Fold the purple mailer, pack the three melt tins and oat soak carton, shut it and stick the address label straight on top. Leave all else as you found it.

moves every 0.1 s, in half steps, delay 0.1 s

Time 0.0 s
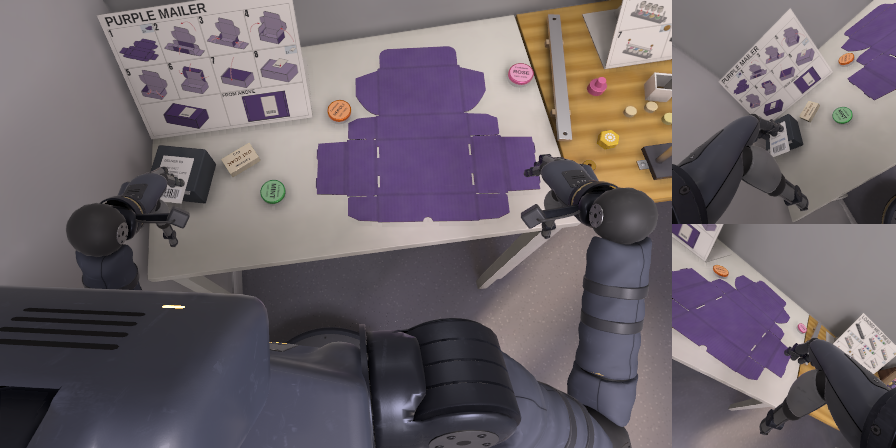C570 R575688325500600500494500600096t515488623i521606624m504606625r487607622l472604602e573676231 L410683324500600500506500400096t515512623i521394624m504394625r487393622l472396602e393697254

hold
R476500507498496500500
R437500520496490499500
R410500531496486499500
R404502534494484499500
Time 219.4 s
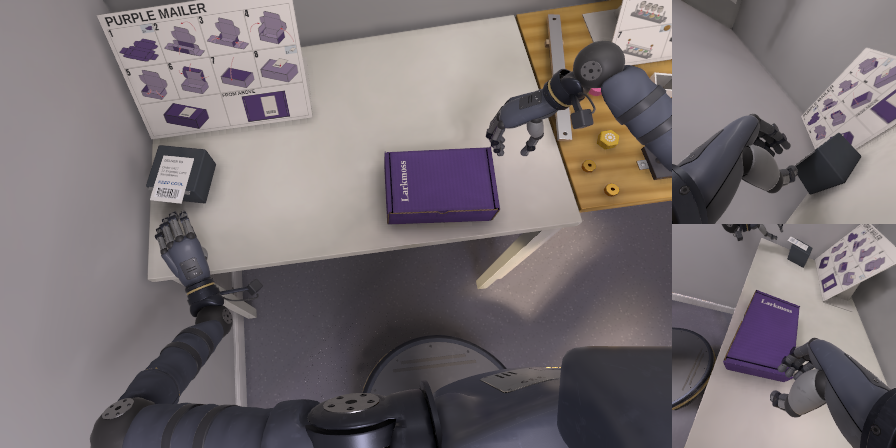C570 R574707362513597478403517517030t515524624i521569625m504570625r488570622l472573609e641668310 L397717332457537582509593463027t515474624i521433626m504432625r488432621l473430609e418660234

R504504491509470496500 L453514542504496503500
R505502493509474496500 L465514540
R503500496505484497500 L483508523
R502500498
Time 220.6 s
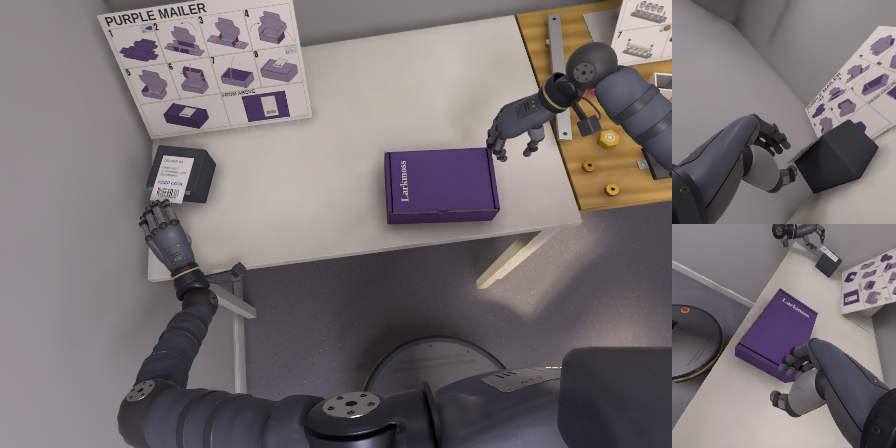C570 R575708360519597486402519500030t515524624i521569625m504570625r488570622l472573609e640667311 L389719339455535582508593465027t515474624i521433626m504432625r488432621l473430609e421667239

L488500540t500496501i500506500m500504501r500504500l500505500
L487500542m500505500r500504500
L490500529t500496500i500506499m500506499r500505500l500505500
L495498513t500495500i500506500m500506500r500505500l500505500
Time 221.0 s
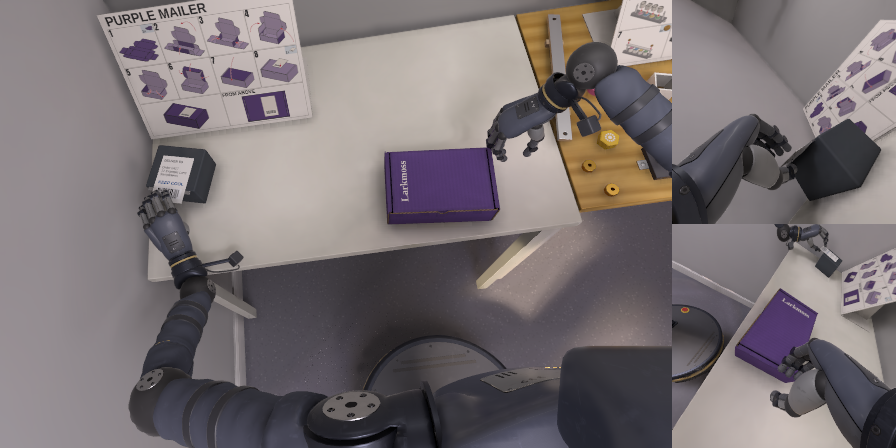C570 R575708360519597486402519500030t515524624i521569625m504570625r488570622l472573609e640667311 L387719346455535582508593465019t515471625i521438626m504436626r488436621l473435609e423670243

Lt500494500i500505500m500505500r500504500l500505500
L500500500i500505500m500505500r500505500l500505500
Lt500495500i500506500m500506500r500505500l500505500
Lt500494500i500505500m500505500r500505500l500505500
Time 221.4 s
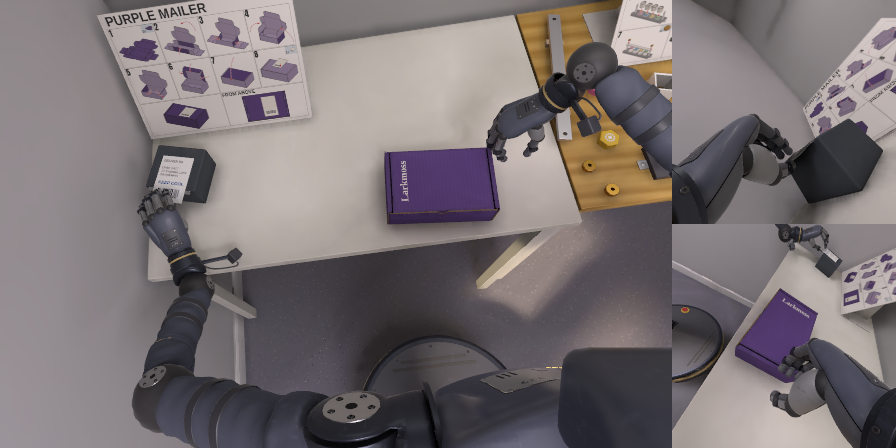C570 R575708360519597486402519500030t515524624i521569625m504570625r488570622l472573609e640667311 L386719347455535582508593465007t515465625i521444625m504443625r488442622l473441609e423670244

Lt500494500i500505500m500506500r500505500l500505500
Lt500494500i500502500r500505500l500504500
Lt500496498i500504498m500501499r500508500l500507500
Lt501490496i500507497m501501498l500505500
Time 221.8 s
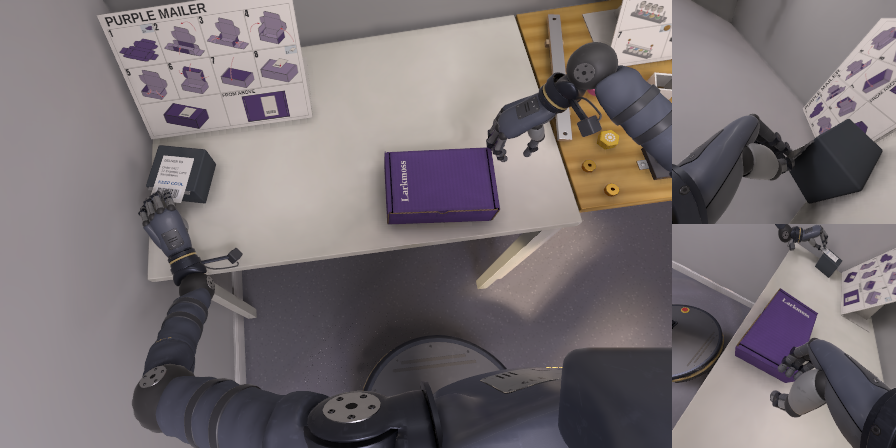C570 R575708360519597486402519500030t515524624i521569625m504570625r488570622l472573609e640667311 L387719347455535582508593465000t515462626i521447626m504448626r488448622l472447609e423670244

Lt501485493i499509496m501503497
Lt501484494i499507497
Lm500502499
L500500498502500500500i500506497
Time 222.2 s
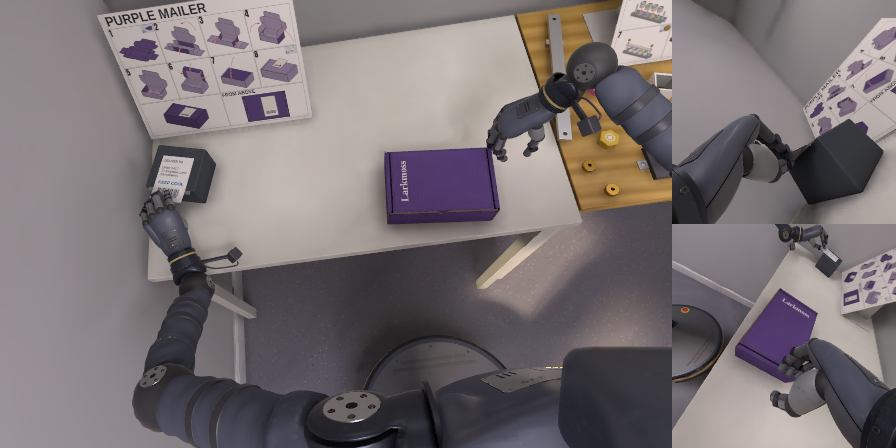C570 R575708360519597486402519500030t515524624i521569625m504570625r488570622l472573609e640667311 L386719347455535582508593465000t515461624i520449626m504449624r488453622l472451609e423670244

L500486498507500504500i500506497
L500472498513502507500i500506497
L502456502519502508500i500505498r500503499
L502448509520502510500
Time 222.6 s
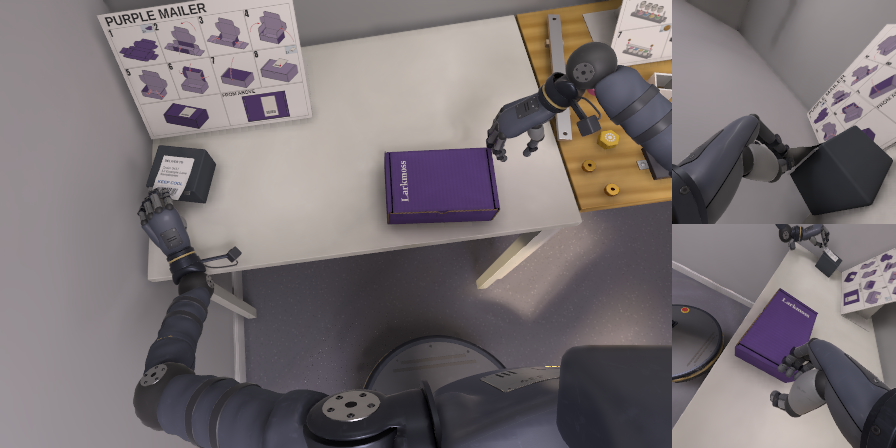C570 R575708360519597486402519500030t515524624i521569625m504570625r488570622l472573609e640667311 L386713347455526585504596473000t515460624i521451625m504448625r488454622l472451609e423671245

L506442509520502510500
L515444505520502510500
L541460500515500505500
L572480498508498502500t502486495i499504498m500504498r500499500
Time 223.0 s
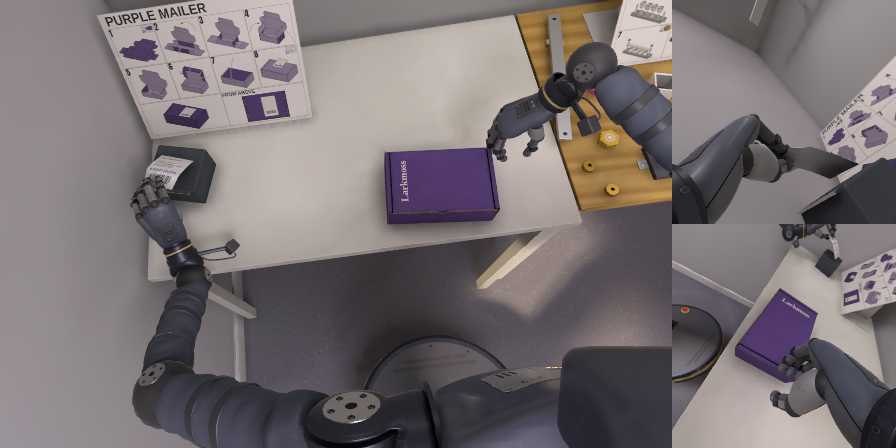C570 R575708360519597486402519500030t515524624i521569625m504570625r488570622l472573609e640667311 L389703349454512588498599486000t515460624i521451625m504448625r488455621l472451609e423670245

L591492496504498499500e496498491
L599498495503498496500e501502496
L600500498501498496500
L600502498501498496500
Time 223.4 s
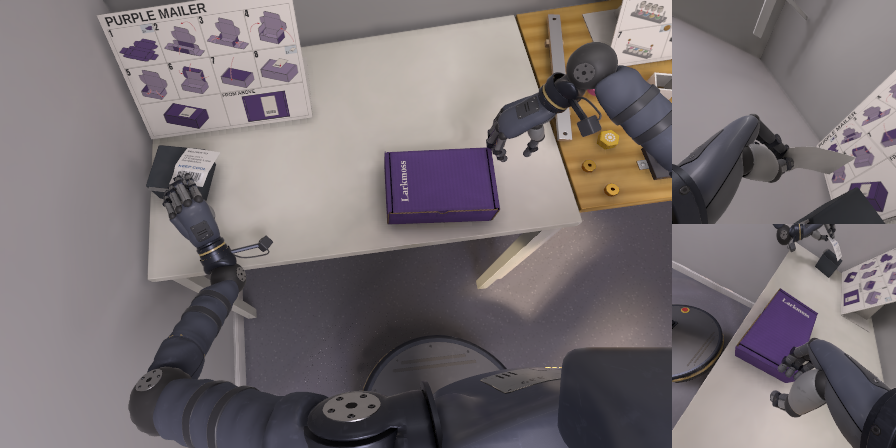C570 R575707360519597486402519500030t515524624i521569625m504570625r488570622l472573609e640667311 L408701348453510587500599488000t515460624i521451625m504448624r488454621l472451609e423670243

L601502496503498496500
L601500496503498496500
L600500498501498496500
L600500498
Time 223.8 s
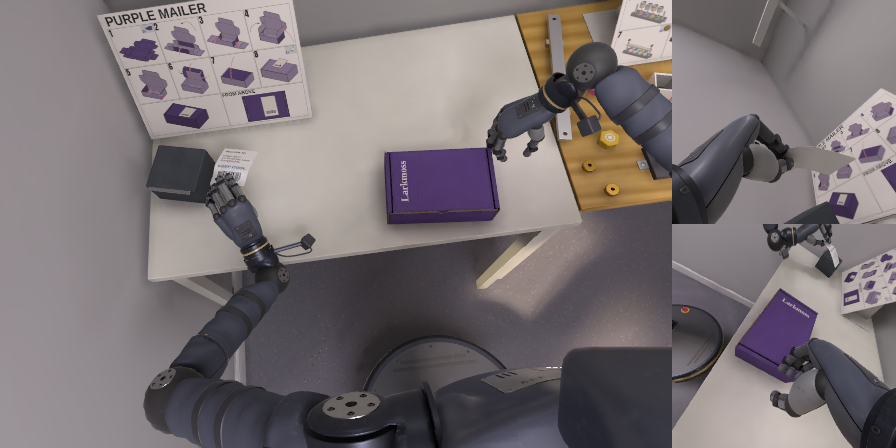C570 R575708360519597486402519500030t515524624i521569625m504570625r488570622l472573609e640667311 L430701347451511587503599489000t515460624i521451625m504448624r488454621l472451609e426675243

L601500496503498496500e527534518
L601500496
L600500498501498496500
L600500498501498496500
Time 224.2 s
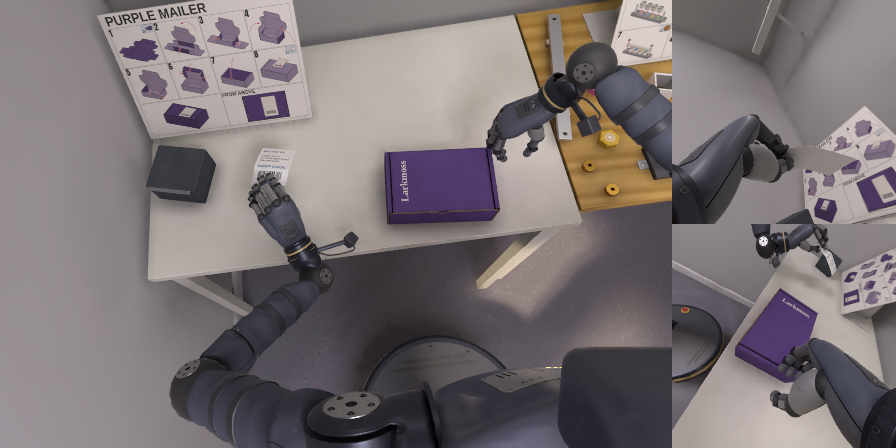C570 R575708360519597486402519500030t515524624i521569625m504570625r488570622l472573609e640667311 L454701347450512586506599490000t515460624i521451625m504448624r488454621l472451609e434685248

L601500496501498496500
L601500496501498496500e552542527
L601500496
L600500498503498496500
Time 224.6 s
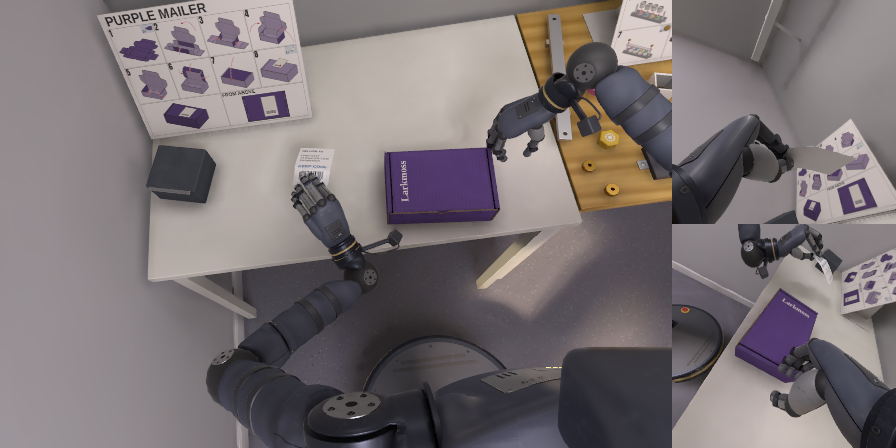C570 R575708360519597486402519500030t515524624i521569625m504570625r488570622l472573609e640667311 L476701346448513585509599491000t515460624i521451625m504448624r488454621l472451609e445694253

L601502496
L601500496501498496500
L601500496501498496500e574530527
L600500498501498496500
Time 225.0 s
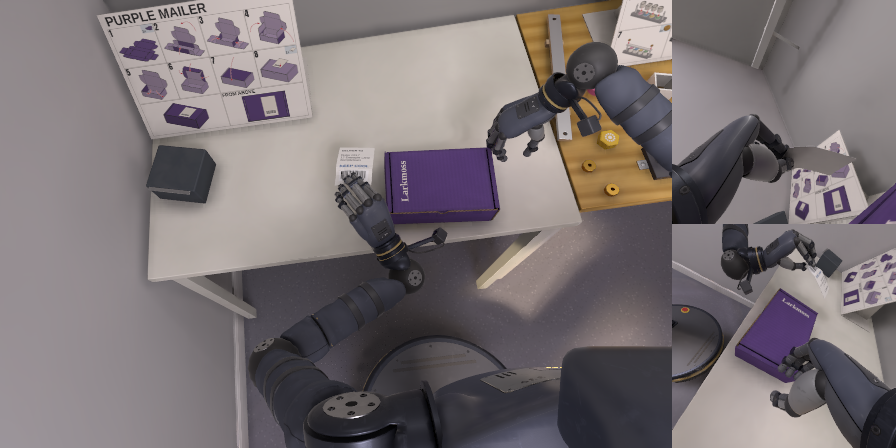C570 R575708360519597486402519500030t515524624i521569625m504570625r488570622l472573609e640667311 L498702345447513584512599492000t515460624i521451625m504448624r488454621l472451609e461702258

L600500498503498496500
L601500496501498496500t503486495m500505498e595530503
L601500496501498496500e598524499
L599502495501498496500
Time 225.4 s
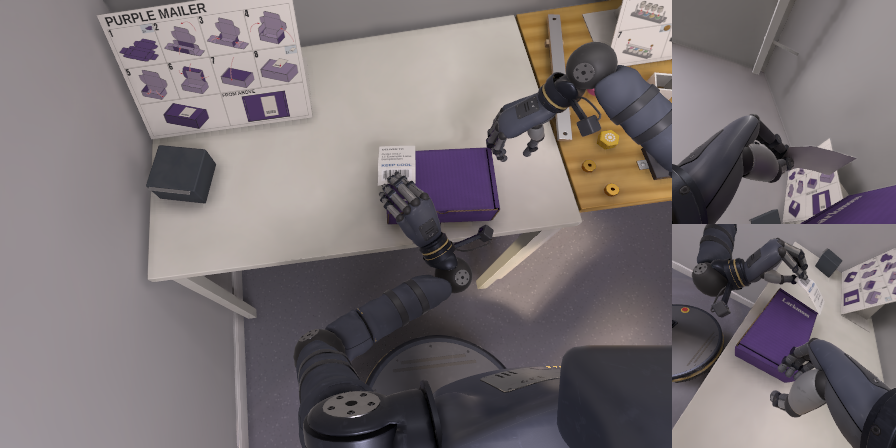C570 R575708360519597486402519500030t515524624i521569625m504570625r488570622l472573609e640667311 L519702344446514583515599494000t515461624i521451625m504449624r488454621l472451609e481708261

L601500496
L598502497501498496500e589494524
L584508498495498495500e573484535
L566514499488500498500e550482535
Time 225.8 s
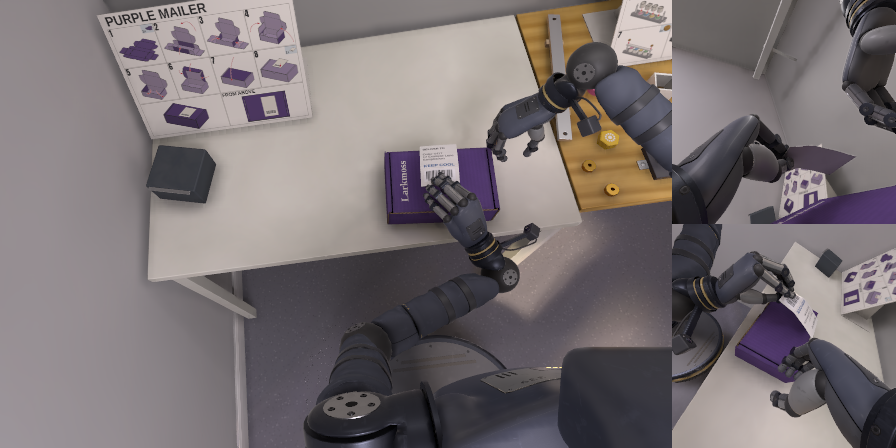C570 R575708360519597486402519500030t515524624i521569625m504570625r488570622l472573609e640667311 L540702344445516582518598493000t515461624i521451625m503449624r488454621l472451609e500707266

L535524499480500500500e524490515
L511530498474500499500e503498505
L498530498472500498500e489498504
L498526498474500499500e489500502
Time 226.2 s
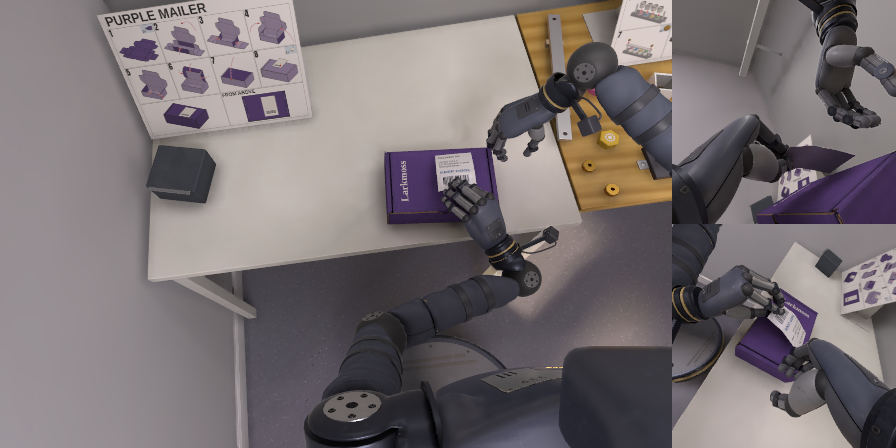C570 R575708360519597486402519500030t515524624i521569625m504570625r488570622l472573609e640667311 L545708343445528579518596479000t515461624i521451625m503449624r488454621l472451609e503705268

L500516498484500501500
hold
hold
L498500500
R496500499
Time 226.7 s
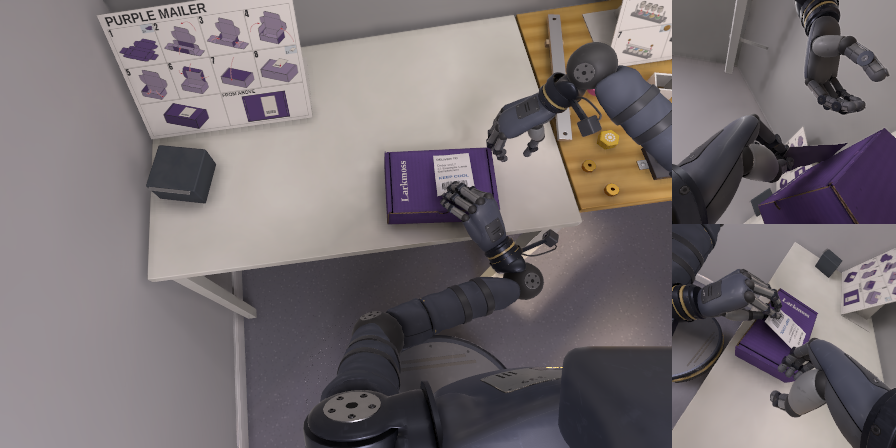C570 R575708360519597486402519500030t515524624i521569625m504570625r488570622l472573609e640667311 L545711343445535576518594470000t515461624i521451625m503449624r488454621l472451609e502706268

R474506497500502500500 L498500498499500504500
R450510494 L496500497500500508500m501505497
R436512491500502500500e467504512 L495500495500498510500
R434512491500504500500 L495500495500498510500
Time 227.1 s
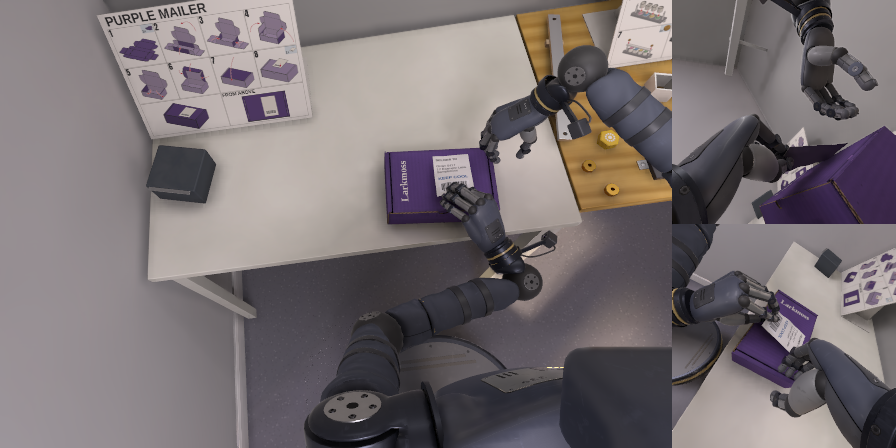C570 R569709359519597486402519501030t515524624i521569625m504570625r488570622l472573609e635668313 L544711342443533575515594470000t515461624i521451625m504449624r488454621l472451609e501706268

R438514492 L498506498499500506500
R440514494 L500512500496500501500
R438514494 L500516500
R442514495 L500516500496500499500
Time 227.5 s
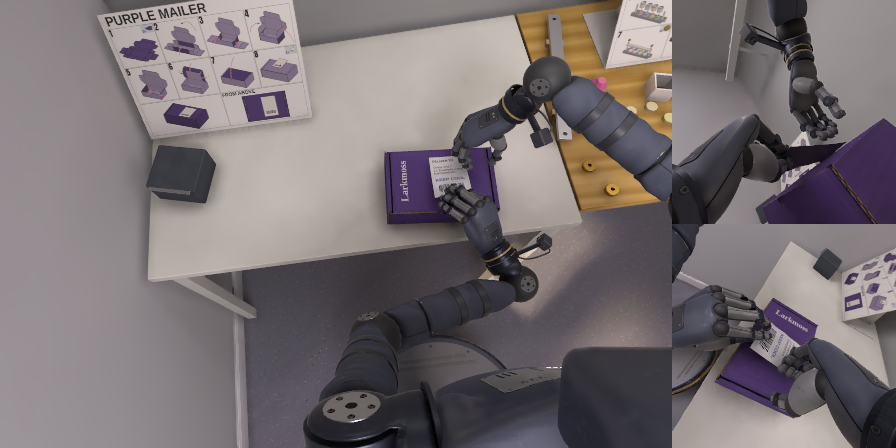C570 R555712358519597485402519502030t515524624i521569625m504570625r488570622l472573609e626670315 L544713342442532574512594468000t515461624i521451625m504449624r488454621l472451609e501706268

R462516495 L500510500
R488520498 L500504500498500500500
R500522498
R502522500 L502500500
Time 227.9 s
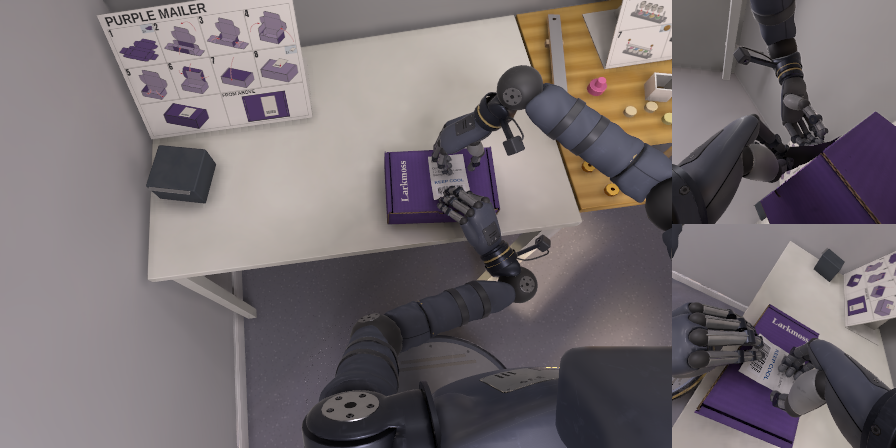C570 R548716357519597485402519502030t515524624i521569625m504570625r488570622l472573609e622671315 L543715342442534574512593466000t515461624i521451625m504449624r488454621l472451609e501706267

R502524500 L500500502
R502528498i500503501m500501500 L500500502t503486495i500502499
R506528499
Ri500506502m500504502r499503501
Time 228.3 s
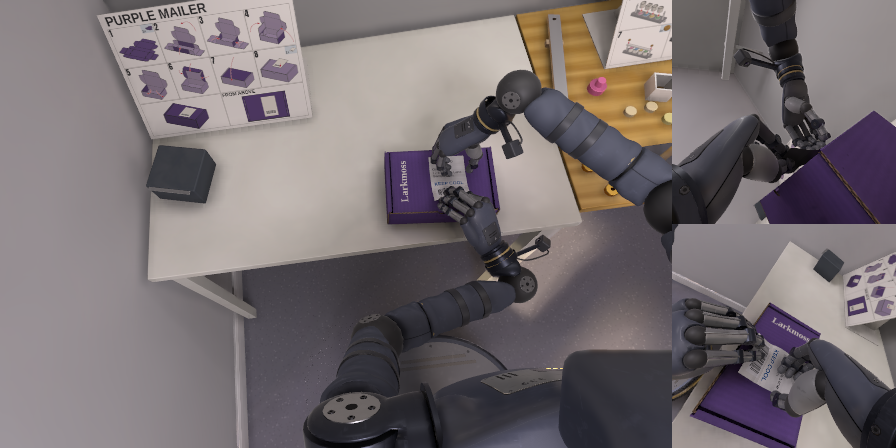C570 R548717357517598486402518502027t515524624i521566624m504567624r488568621l472573609e622672314 L543715342442534574512593466000t515462625i521452625m504448624r488454621l472451609e502706267

R508524500499502496500i500507502m500505502r499504501
Ri500508502m500506503
Ri500509502m500507503r499505502
Ri500510502 Lt502489497i500498501m500504498
